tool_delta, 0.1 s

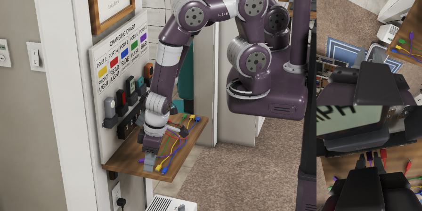R -102 912 1649, -48 86 19, 36 0 93, 27. L -62 856 1263, -17 98 4, 17 -1 98, 27. Base. Camera 983, -2 46 89, 100 4 0

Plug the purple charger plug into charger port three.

R498500492500500500499 L504512501502501487500 B500500500
